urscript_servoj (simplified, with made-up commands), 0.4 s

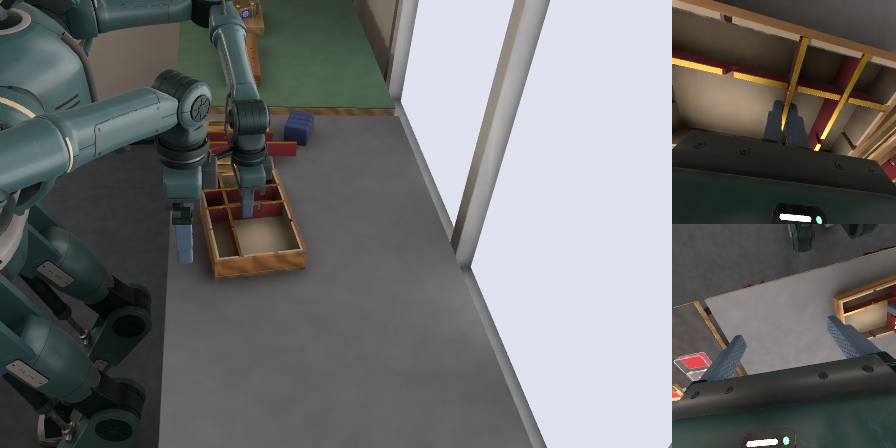R joints -13 120 31 130 -58 82 -130, 312 -275 249, 0 0 -100, 0 100 0, 110. L joints 94 19 -110 100 -89 70 -92, 416 37 35, -1 0 -100, -14 99 0, 7. Torso joints 356. Base. Camera 351 -1081 918, 17 76 -63, 99 -14 10
right: servoj([-0.2354, 2.0981, 0.5405, 2.2683, -1.0129, 1.4332, -2.2767])
right: rq_move(0)
left: servoj([1.6353, 0.3319, -1.9280, 1.7425, -1.5598, 1.2281, -1.6049])
left: rq_move(238)
set_torso([0.356])
set_base([0.000, 0.000, 0.0000])

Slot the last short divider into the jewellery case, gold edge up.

left: servoj([1.6809, 0.3520, -1.8939, 1.7680, -1.5162, 1.2701, -1.6112])
left: rq_move(195)
